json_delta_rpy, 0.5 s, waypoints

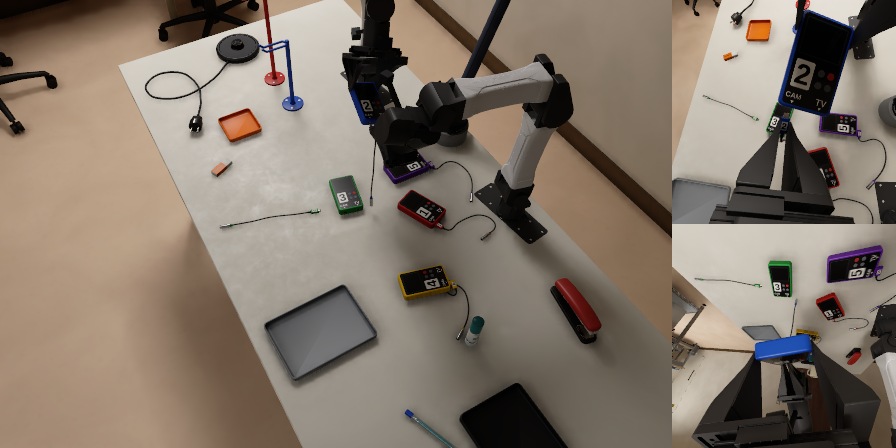R 273 -48 278, 38 43 -82, -92 24 -30, 65. L 326 66 258, 9 -65 -76, -96 16 -25, 10. Camera 931 793 1178, -33 -49 -80, -82 58 -1

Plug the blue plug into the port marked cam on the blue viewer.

{"right": {"grip": 0.73}, "left": {"grip": 0.00}}
